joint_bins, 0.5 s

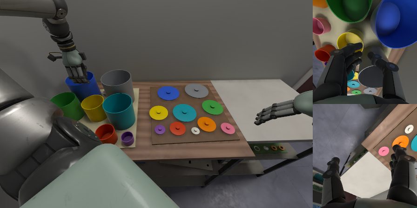R joints 135 19 -124 94 -71 41 68, 545 -128 235, 0 0 -100, 0 100 0, 126, tips 0 -75 145, 23 74 147, 0 74 147, -23 74 147. L joints 18 133 -37 97 -71 39 -53, 275 668 221, 0 0 -100, 72 70 0, 13, tips 0 16 145, 23 -14 147, 0 -14 147, -23 -14 147. Torso joints 653. Base. Head 40 45. Camera 116 54 562, 54 45 -71, 64 -77 0

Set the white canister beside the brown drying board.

128 128 128 128 128 128 128 255 128 128 128 128 128 128 128 128 128 128 128 128 115 122 113 91 133 138 156 26 128 128 128 128 128 128 128 128 128 128 128 128 127 128 128 128 128 128
